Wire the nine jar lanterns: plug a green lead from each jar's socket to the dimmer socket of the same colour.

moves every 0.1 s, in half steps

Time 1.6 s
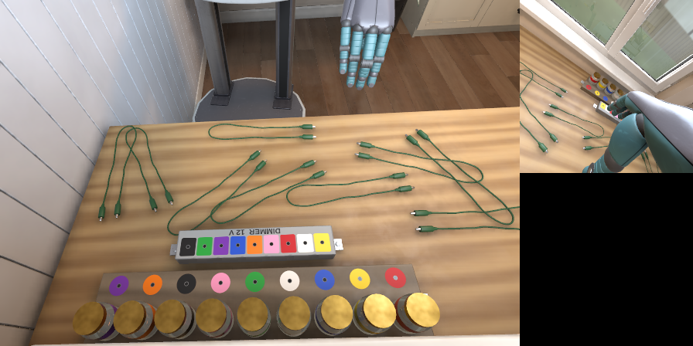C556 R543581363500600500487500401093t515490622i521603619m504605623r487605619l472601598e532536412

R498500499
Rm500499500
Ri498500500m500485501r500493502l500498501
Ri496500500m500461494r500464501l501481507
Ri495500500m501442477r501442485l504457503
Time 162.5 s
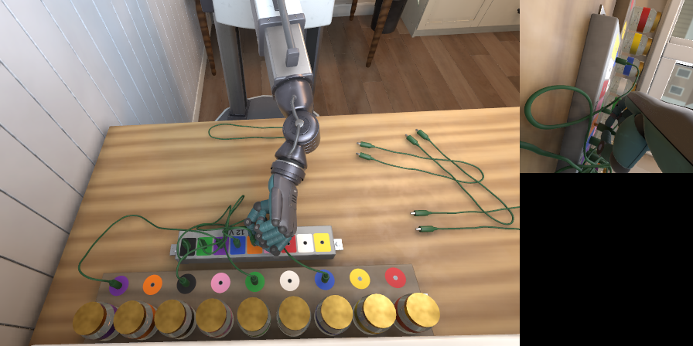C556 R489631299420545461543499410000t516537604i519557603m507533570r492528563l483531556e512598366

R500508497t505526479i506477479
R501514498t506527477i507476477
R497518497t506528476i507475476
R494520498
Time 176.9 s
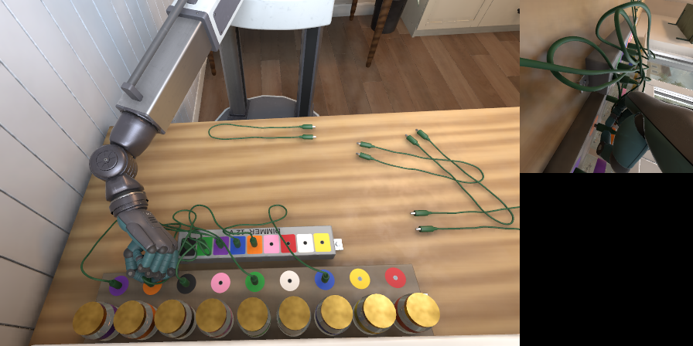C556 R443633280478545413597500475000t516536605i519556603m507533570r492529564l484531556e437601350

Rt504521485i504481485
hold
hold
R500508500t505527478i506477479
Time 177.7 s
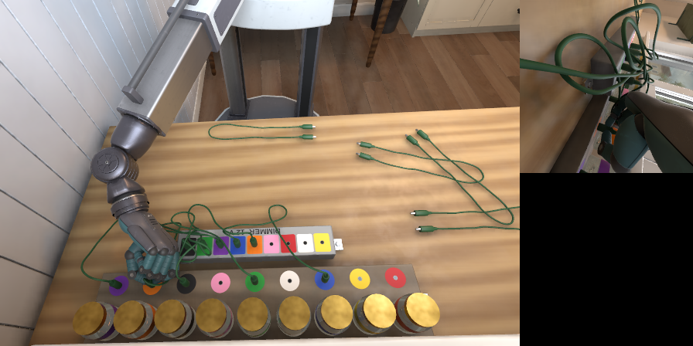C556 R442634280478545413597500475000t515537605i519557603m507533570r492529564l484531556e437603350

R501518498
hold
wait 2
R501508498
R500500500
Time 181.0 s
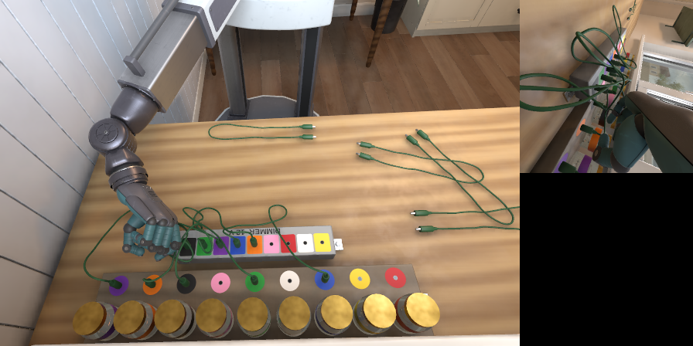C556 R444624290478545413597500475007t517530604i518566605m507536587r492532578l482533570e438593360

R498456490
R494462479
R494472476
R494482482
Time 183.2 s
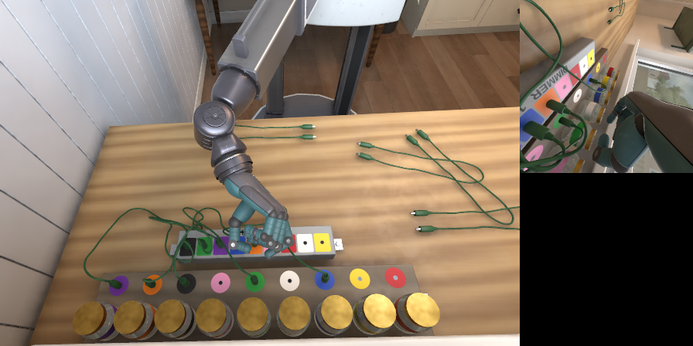C556 R496615286478545413597500475007t517530604i518566605m507536587r492532578l482533570e491586357

B490567501
B491565501
B491563500
B491560500
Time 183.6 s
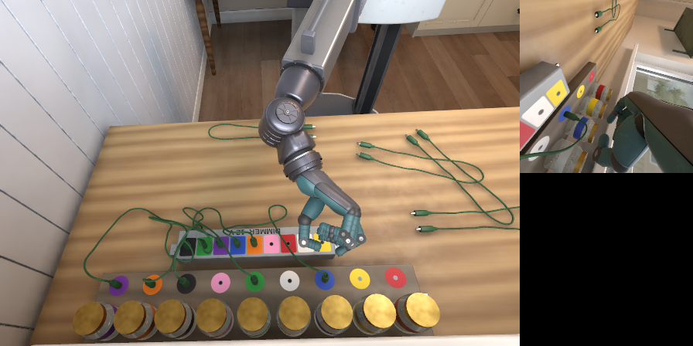C556 R524615287478545413597500475007t517530604i518566605m507536587r492532578l482533570e519586357

B491556501
B492552501
B493546500
B495540500
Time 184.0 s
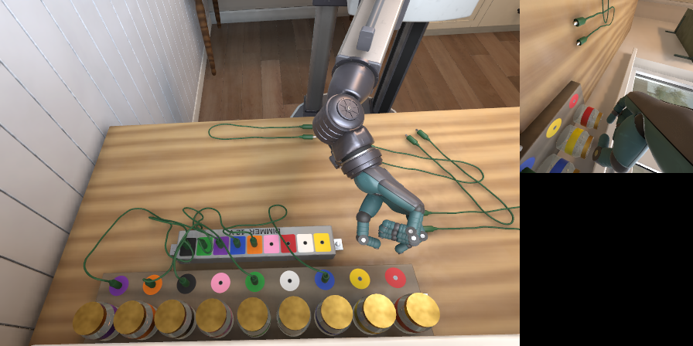C556 R547615287478545413597500476007t517530604i518566605m507536587r492532578l482533570e541586358

B495533500
B496526500
B497518500
B499510500
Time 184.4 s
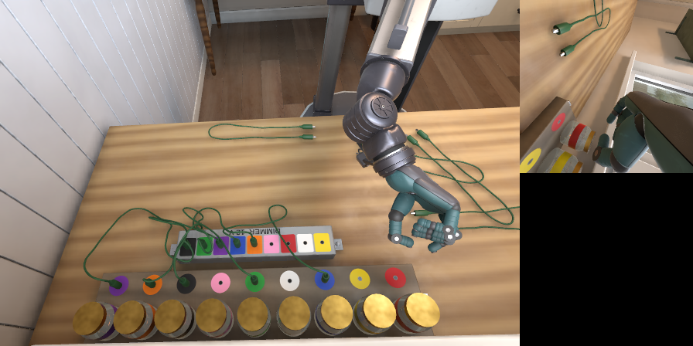C556 R559615287478545413597500476007t517530604i518566605m507536587r492532578l482533570e553586358

hold
hold
hold
hold
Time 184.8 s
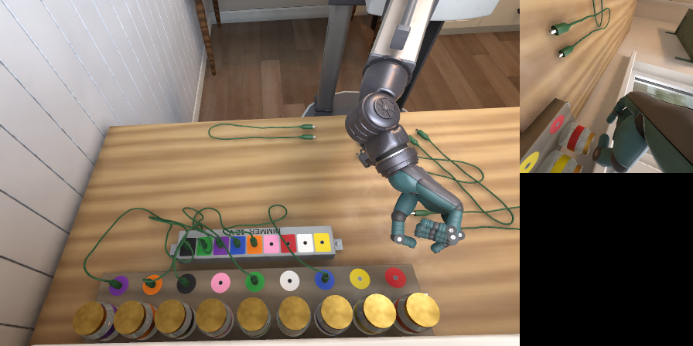C556 R559615287478545413597500476007t517530604i518566605m507536587r492532578l482533570e554586358

R488504527506508492500
R474508553511514483500
R466510568515520479500
R468510567518522476500
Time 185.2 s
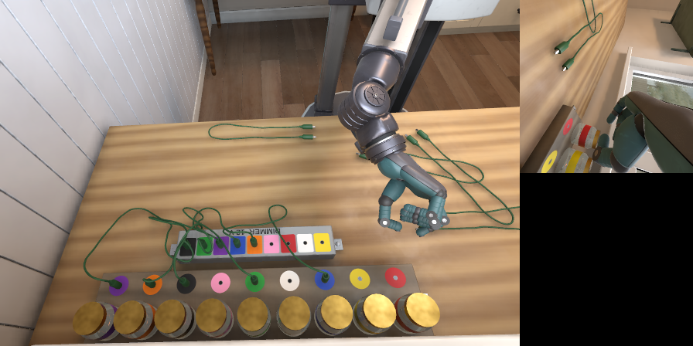C556 R555617297475553419594492467007t517530604i518566605m507536587r492532578l482533570e552585366

R469510562519524477500
R469510562521524475500
R467512564519524474500
R469512565519524474500
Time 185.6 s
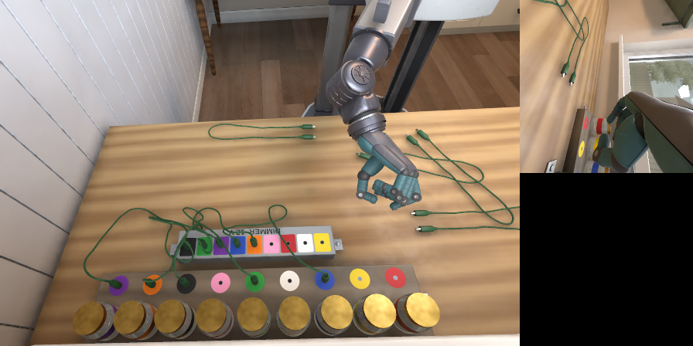C556 R548619311474568431584482450007t517530604i518566605m507536587r492532578l482533570e549584378

R469510565519524474500
R470510564521524475500
R469510562519524477500
R469512562519524477500
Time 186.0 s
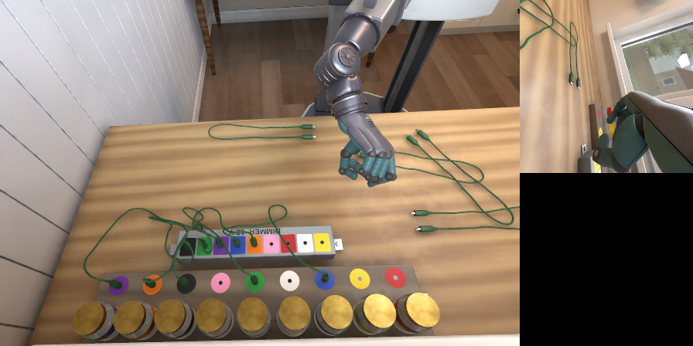C556 R542622325476580445570475433007t517530604i518566605m507536587r492532578l482533570e546583389

R467512564519524474500
R467512564519524474500
R469512562521524475500
R470512564521522475500
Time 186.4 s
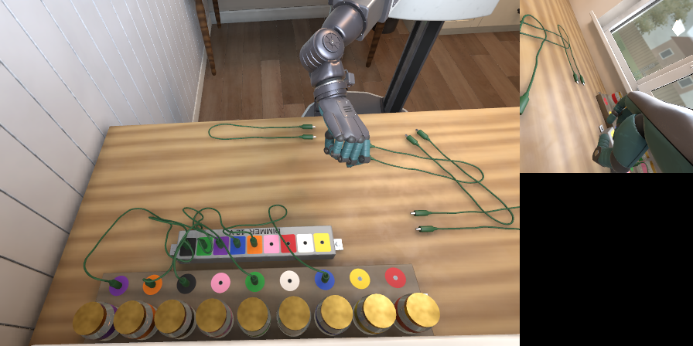C556 R536625340484590460552473419007t517530604i518566605m507536587r492532578l482533570e542582399

R470512564521524475500
R470512564521524475500
R467512564519524474500
R467512564518522476500
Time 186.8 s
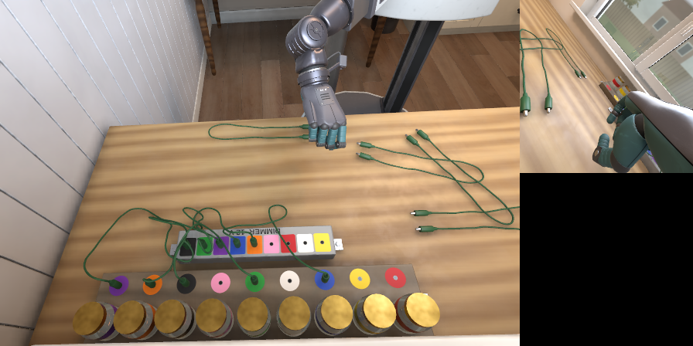C556 R530628354497597475532477408007t517530604i518566605m507536587r492532578l482533570e537581408

R469514562521524475500
R472514562521524475500
R470514564521524475500
R469514565521522475500
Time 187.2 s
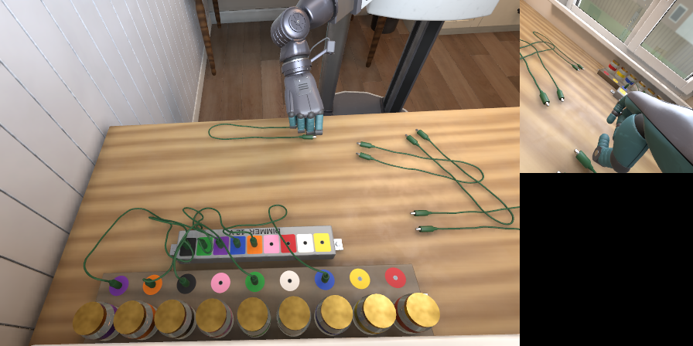C556 R524631369511599487512486402007t517530604i518566605m507536587r492532578l482533570e531582417

R467516564521522475500
R470518561519522477500
R474518556515518482500
R479520547510512488500
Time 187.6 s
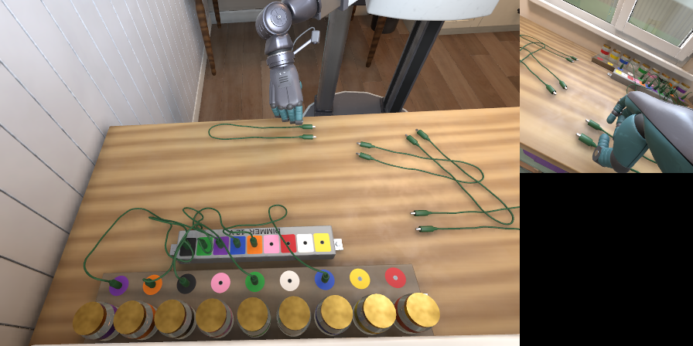C556 R519634382526596496495497400007t517530604i518566605m507536587r492532578l482533570e524583425

R487514528505506494500
R494506510
R498500499503500500500
hold
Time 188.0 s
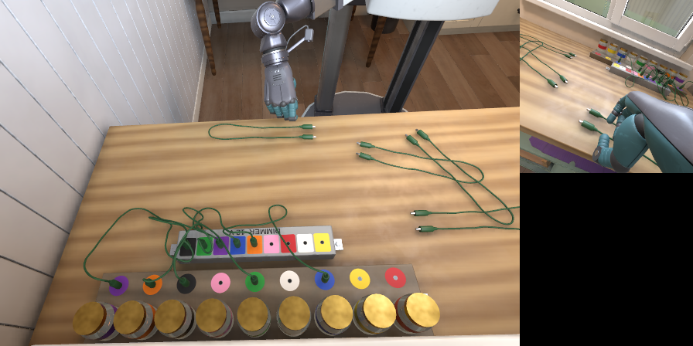C556 R517636387529596498492500400007t517530604i518566605m507536587r492532578l482533570e522584428

hold
hold
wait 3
R500502497
hold
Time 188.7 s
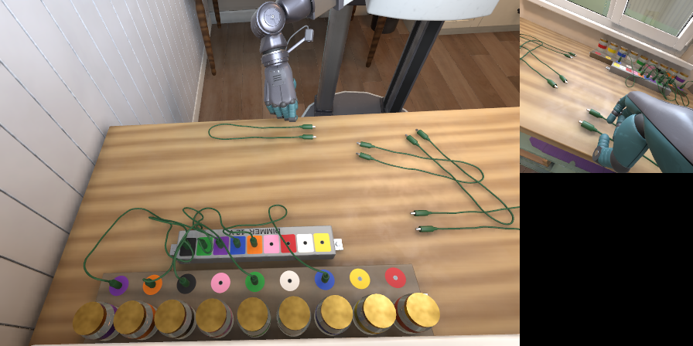C556 R517636386529596498493500400007t517530604i518566605m507536587r492532578l482533570e522584427

hold
R501500498
R503502497
R512508495
R522516492
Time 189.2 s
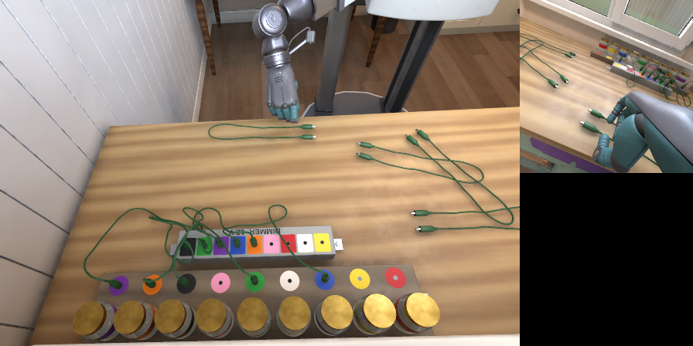C556 R519637386529596498493500400007t517530604i518566605m507536587r492532578l482533570e523585427

R528526492500502500500
R525532492
R518532494
R511528496
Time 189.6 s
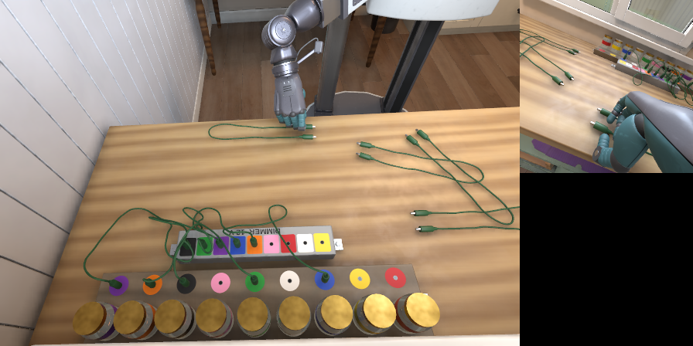C556 R523643384529596498492500400007t517530604i518566605m507536587r492532578l482533570e527590426

R505522497
R503516497
hold
hold
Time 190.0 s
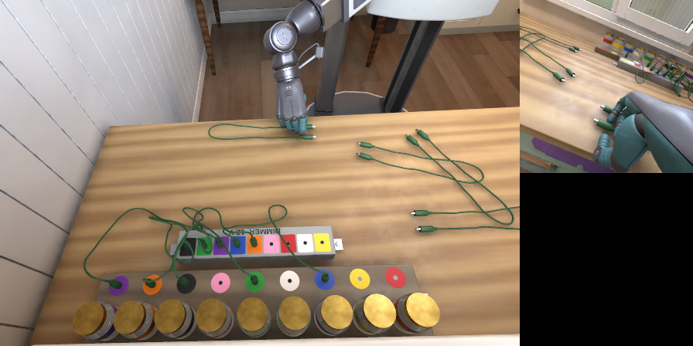C556 R524646384529596498492500400007t517530604i518566605m507536587r492532578l482533570e528593426

hold
hold
R498502499
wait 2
R501502498
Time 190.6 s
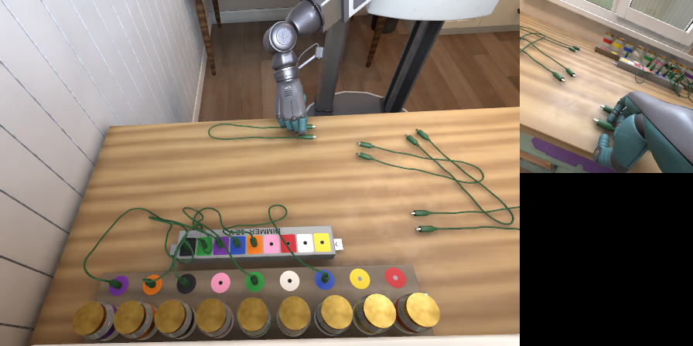C556 R524646384529596498492500400007t517530604i518566605m507536587r492532578l482533570e528593426

hold
R501502498500500500500
Ri500500499
hold
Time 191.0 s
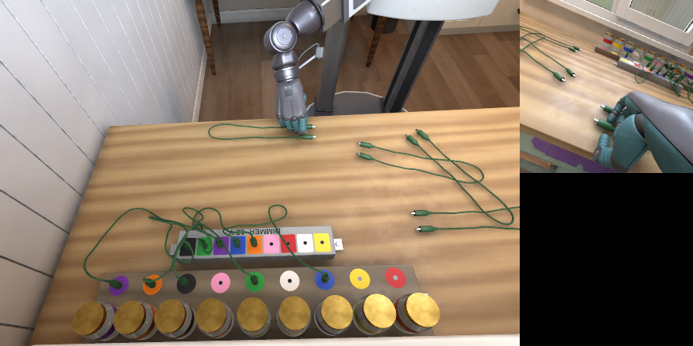C556 R524646384529596497492500400007t517530604i518566605m507536587r492532578l482533570e528593426

hold
R500502497t500502500i500497500
R500504497t500505500i500496500
R498504499500502500500
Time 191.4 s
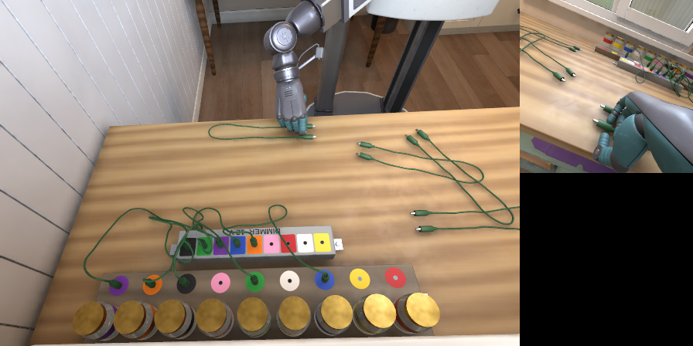C556 R524646384529596498492500400003t517532604i518563604m507536587r492532578l482533570e528593426

Ri500496500
Ri501496499
Ri501496499
R501502498t500502501i500498500
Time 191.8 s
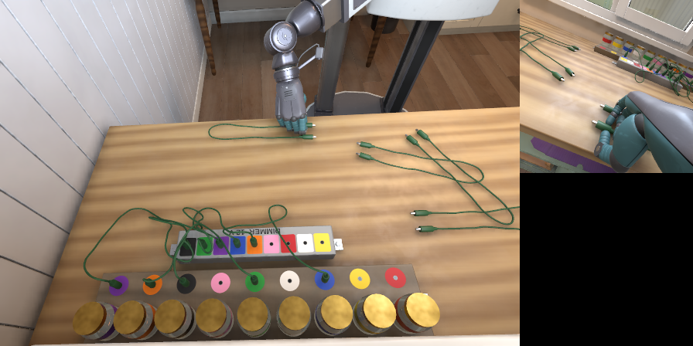C556 R524646384529596497491500400000t518535603i519560604m507536587r492532578l482533570e528593426

Rt500501499i500497499
Rt501507496i501492495m500499496r500499496l501499497
Rt502512492i503487491m500498496
Rt501512494i502489493m500498496r500499496l502499496
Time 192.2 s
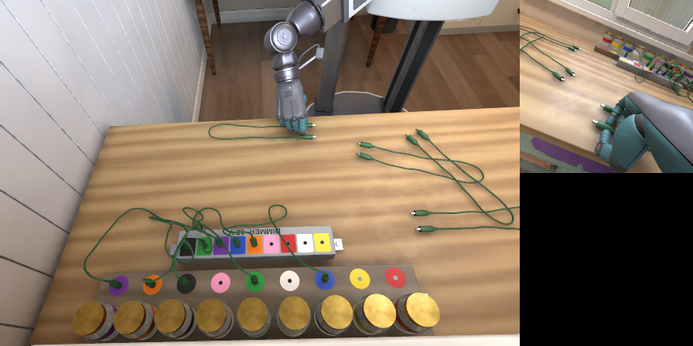C556 R524646384529596497491500400000t518536603i519558602m507535583r492531575l482532567e528593426

Rt500509496i501492496m500498496r500499496l502500496
R499496494499498502500t500506498i501494498m500498496r500499496l502500496
R494478476496496507500t500506497m500499496r500499496l501499496
R488458459493492515500m500499496r500499496l501499496
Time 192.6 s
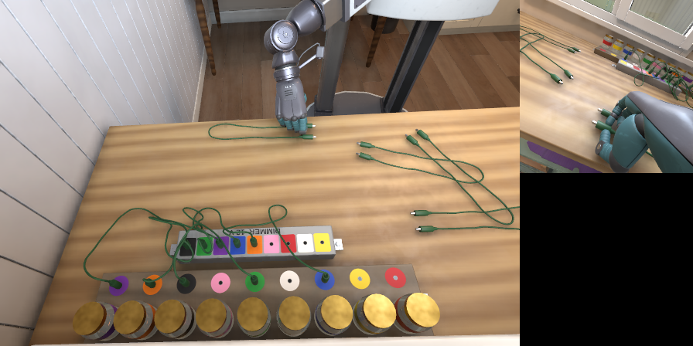C556 R523643381526597496493498400000t518536604i519559604m507533579r492530571l483531562e528592425

R483454442491488524500m500499496r500499496l500499496
R481462429488484529500t501507496i502492495m500499496r500499496
R479468422487482534500t501508495i502490494m500499496r500499496l500500497
R479472420489482535500t501510494i502489493m500499496r500500496
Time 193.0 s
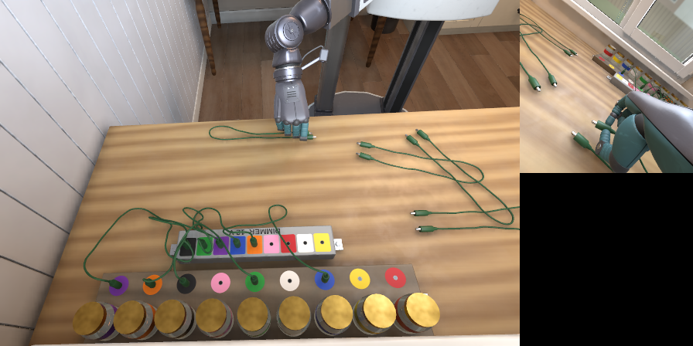C556 R518635367505599491506490401000t518536604i519558604m507532574r492528567l483530558e529585415

R480476418489482535500t501512493i502488493m500500497r500500496
R478480417489482535500t501513491i503487491m500500497
R477480413489484535500t501515490i503486490m500501498r500500497
R477480413489484535500m500501498
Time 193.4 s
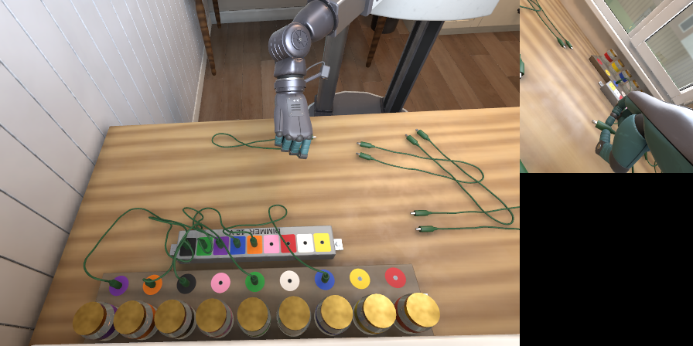C556 R512630349482597483521487403000t518537604i519558603m507532571r492528564l483530557e529582402

R476482410490484536500i503486491
R475484409490484536500t502515490
R475484409490484536500
R475482409490484536500
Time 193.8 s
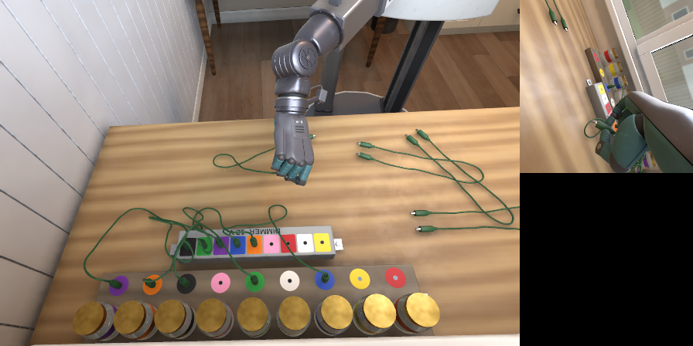C556 R506626330460588474536489407000t518537604i519558603m507533570r492528564l483530557e529581387

R474484406490486536500
R474484403492486538500
R473488404492488538500
R473490407493488536500
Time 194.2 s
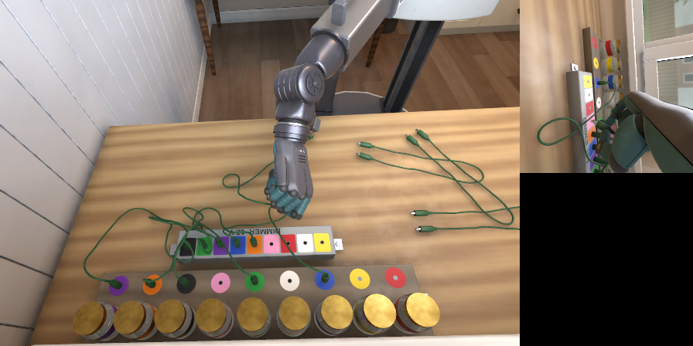C556 R500623310442574466547496412000t518537604i519558603m507533570r492528564l483530557e529581372

R479498422495490527500
R483502439496494517500
R491504464498498509500
R497502485t501511493i502490495l501501500
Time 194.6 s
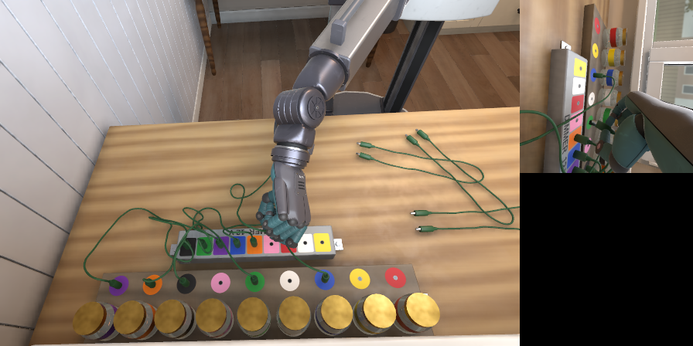C556 R496622299435566462550500413000t518537604i519558603m507533570r492528564l483530557e527584361

R500502497499500502500t500506495i501494497
Ri501494497
R500500500
hold
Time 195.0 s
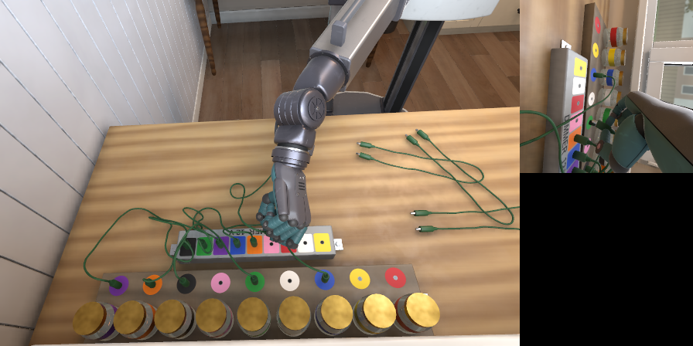C556 R496622299435565462550500413000t518537603i519559604m507533570r492529564l483531556e527584360

hold
hold
R499500502
hold
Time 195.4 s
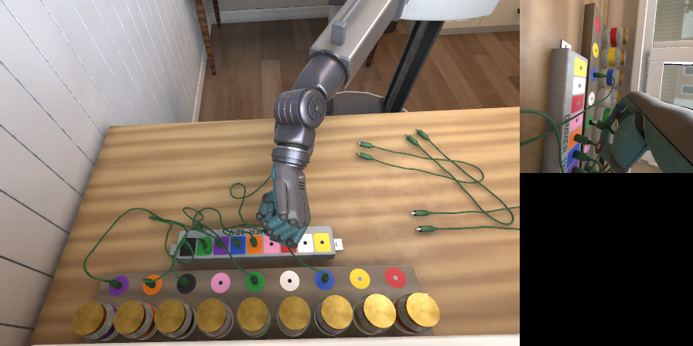C556 R496622299435565462550500413000t518537603i519559604m507533570r492529564l483531556e527584361

hold
hold
R498512499494498510500t500507496i502491495
R498524499486498523500t500508495
R498528499485500527500
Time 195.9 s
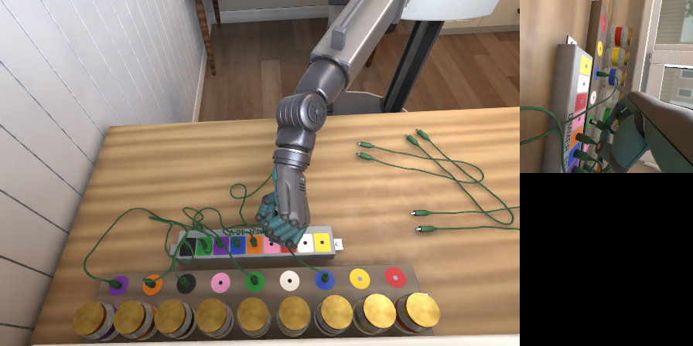C556 R496624299430559458551500414000t518537603i519559604m507533570r492529564l483531556e529588362

R497526500487500525500i502490494
R497522500490500518500
R497518500495500509500
R500516500i501489493
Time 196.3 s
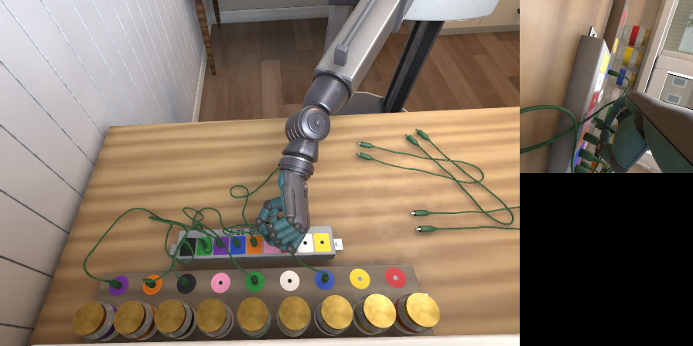C556 R495629299424546455551500414000t518537604i521559604m507533570r492529564l483531556e532597364

R500510500
R504508501
R506506502t501509495i496491495
R509506505
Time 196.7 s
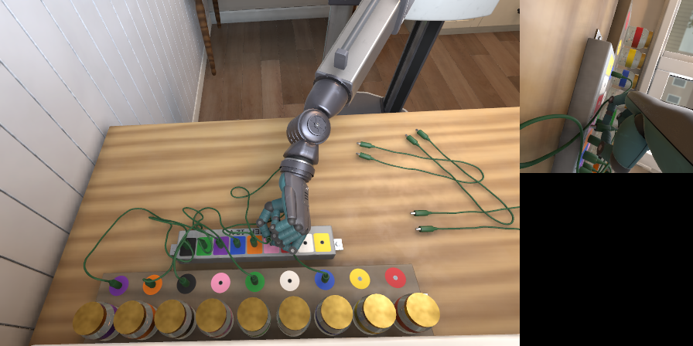C556 R496630299423546455551500414000t515537604i524556603m507533570r492529564l483531556e532599364

R509506505t503510494
R506508502t504511493i502490494
R501508498t505513491i503488492
R500508497t505515490i503486491
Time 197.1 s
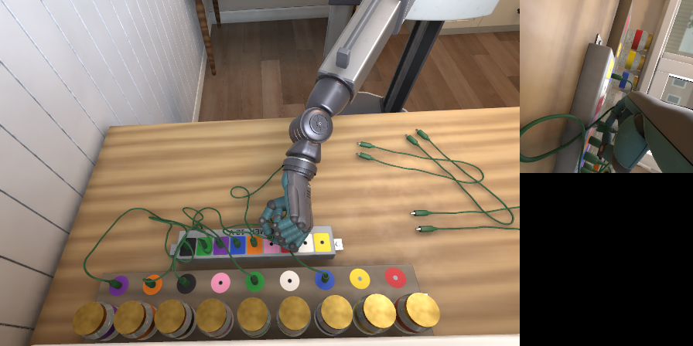C556 R497631300423546455551500414000t514537605i519557603m507533570r492529564l483531556e533599365

Rt506517488i504484489
Rt506519487i504483488
Rt507520485i505482486
hold
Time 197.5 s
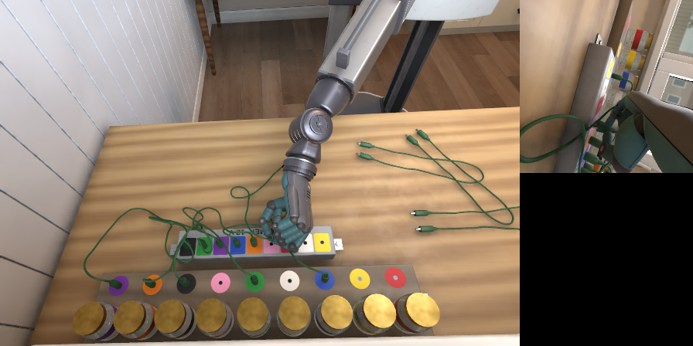C556 R497631300423546455551500414000t513537604i519557603m507533570r492529564l483531556e533599365

R501508496i504482486
hold
R500510497
R497510497
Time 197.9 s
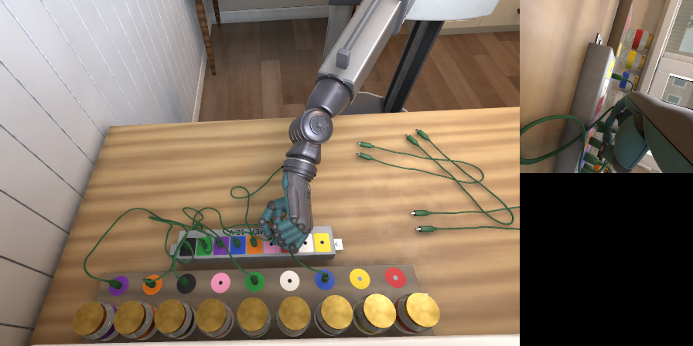C556 R497631299423546455551500414000t513537604i520557603m507533570r492529564l483531556e533599365

R497510500
R500510503
R503510503
R503510500
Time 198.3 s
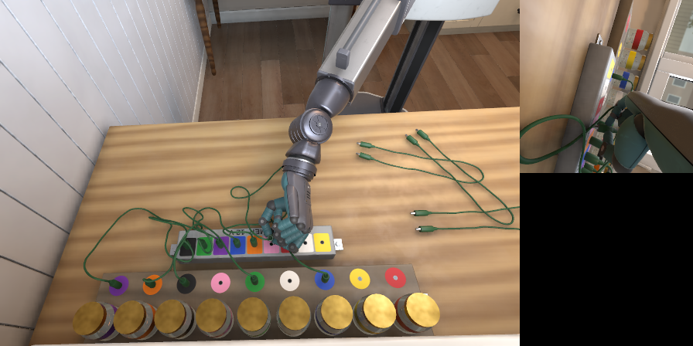C556 R497631300423546455551500414000t512538604i520557603m507533570r492529564l483531556e533599365

hold
R498510499
hold
hold
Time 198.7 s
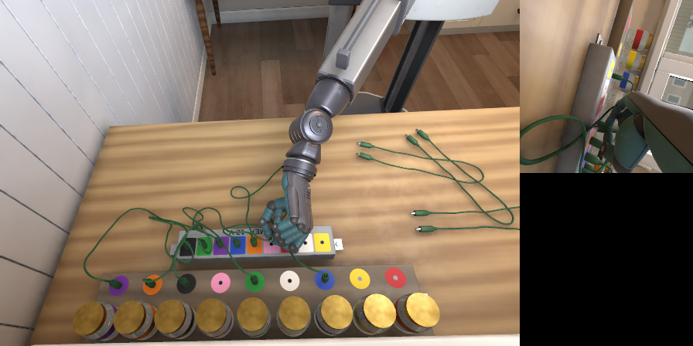C556 R497631300423546455551500414000t512538604i520557603m507533570r492529564l483531556e533599365

hold
hold
R498504499
R498500499
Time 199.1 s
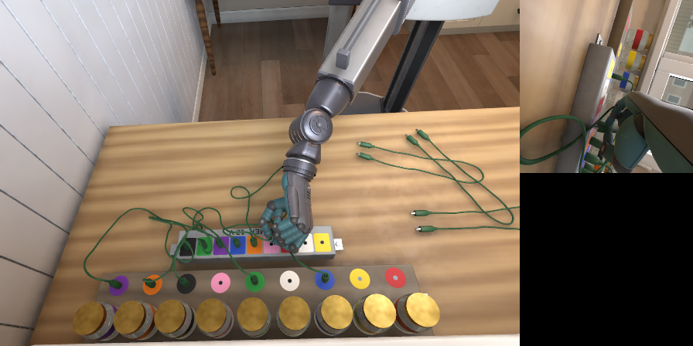C556 R497631300423546455551500414000t512538604i520557603m507533570r492529564l483531556e533599365

hold
hold
R501502498
hold
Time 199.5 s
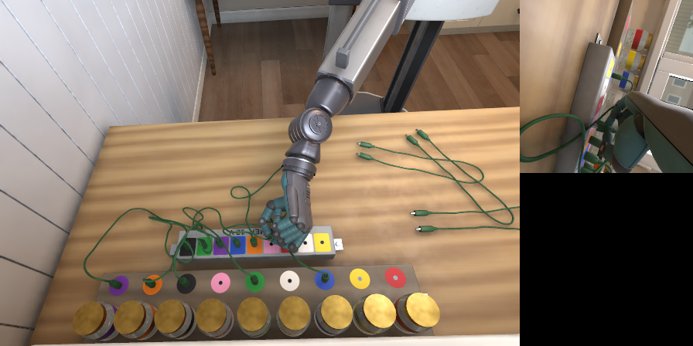C556 R497631300423546455551500414000t514537604i520557603m507533570r492529564l483531556e533599365

hold
hold
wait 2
R500496497
R500490497
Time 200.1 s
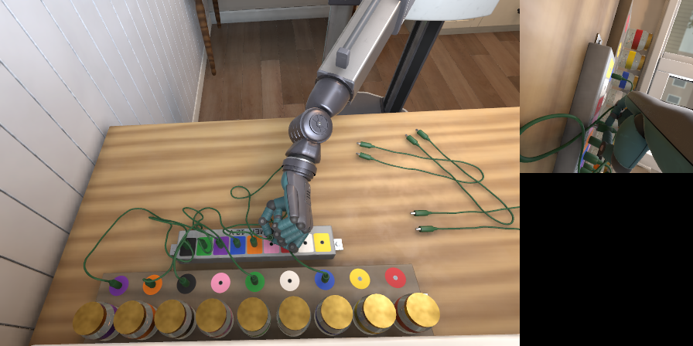C556 R497630300423546455551500414000t514537605i520557603m507533570r492529564l483531556e533599365

R497490495t505519486i503483487
R494494492t504514490i502487491m500500499
R494498492t503510494i501490495m500499499l500500499
R495502493l500499500
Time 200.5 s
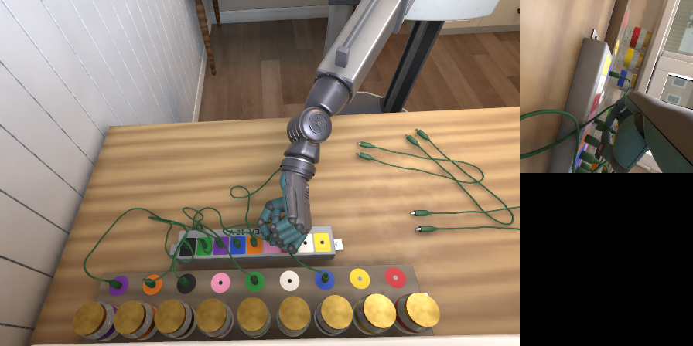C556 R496629298424546455551500414000t516537605i521557603m507532570r492529563l483531556e532597364

R497502495l500500501
Rt503511493
R500504497
R500506500
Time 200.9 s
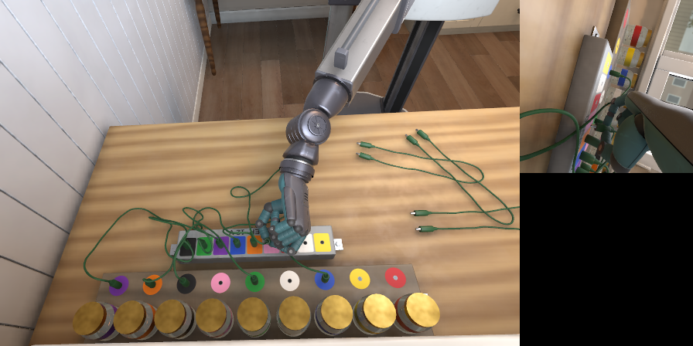C556 R495629298423546455551500414000t516537605i523556603m507532569r492529563l483531556e532598363

R503508503
R505506507
R508506509
R508506509m500501501l501500501
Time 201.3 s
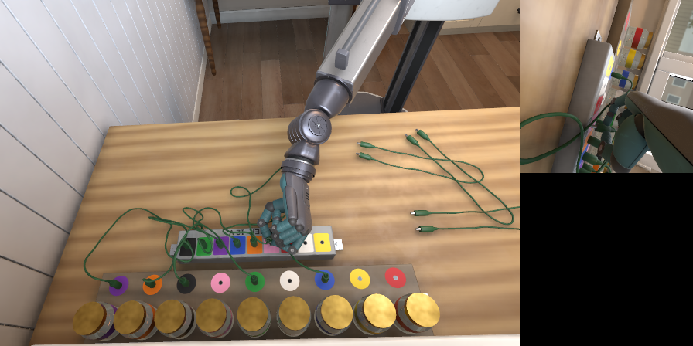C556 R496630299423546455551500414000t515537605i523556603m507532569r492529563l483531556e533599365

R505508504t504513491i499489492
Rt504515490i499487491
R498506499t505517488i500486489
Rt506519487i503483487
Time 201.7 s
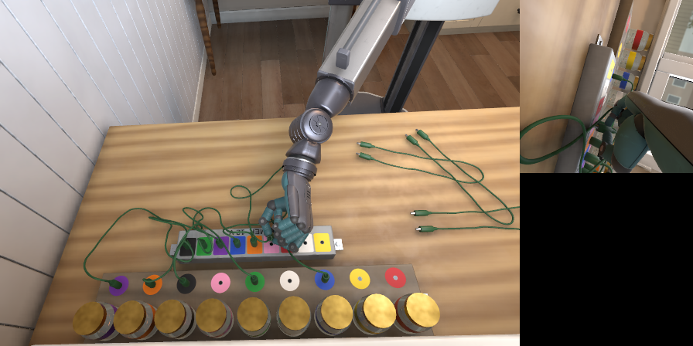C556 R497631300423546455551500414000t514537605i520557604m507533570r493529563l483531556e533599365

Rt507520485i504482485
Rt507521485i504481485
R500502497
R500496497
